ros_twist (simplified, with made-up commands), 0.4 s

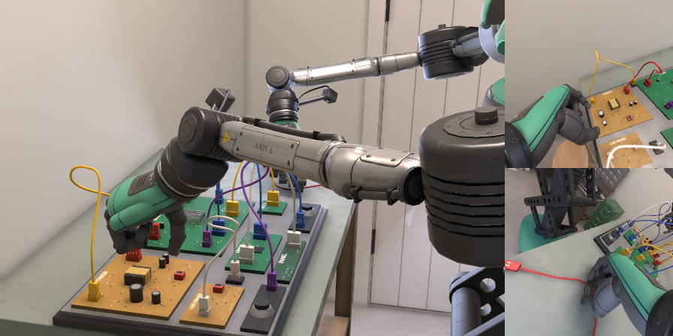R 456 -333 0, 0 -1 -100, -40 92 0, 4, tips 17 33 107, 18 60 108, 6 44 74, -10 40 66, -21 39 60. L 526 227 123, 4 -37 -93, -100 -9 -1, 26, tips 15 -18 124, 15 -75 126, 6 -44 74, -10 -40 66, -22 -39 60. Base. Camera 183 1012 514, 25 -91 -32, -97 -26 0

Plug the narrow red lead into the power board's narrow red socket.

right_twist: {linear: {x: 0.001, y: 0.000, z: -0.021}, angular: {x: 0.00, y: 0.00, z: 0.00}}
right_gripper: {position: 0.004}
right_thumb: {thumb_x: 0.000, thumb_y: 0.000, thumb_z: 0.000}
right_index: {index_x: 0.000, index_y: 0.000, index_z: 0.000}
right_middle: {middle_x: 0.000, middle_y: 0.000, middle_z: 0.000}
right_ring: {ring_x: 0.000, ring_y: 0.000, ring_z: 0.000}
right_little: {little_x: 0.000, little_y: 0.000, little_z: 0.000}
left_twist: {linear: {x: 0.000, y: 0.000, z: 0.000}, angular: {x: 0.00, y: 0.00, z: 0.00}}
left_gripper: {position: 0.026}
left_thumb: {thumb_x: 0.000, thumb_y: 0.000, thumb_z: 0.000}
left_index: {index_x: 0.000, index_y: 0.000, index_z: 0.000}
left_middle: {middle_x: 0.000, middle_y: 0.000, middle_z: 0.000}
left_ring: {ring_x: 0.000, ring_y: 0.000, ring_z: 0.000}
left_little: {little_x: 0.000, little_y: 0.000, little_z: 0.000}
cmd_vel: {linear: {x: 0.000, y: 0.000}, angular: {z: 0.000}}
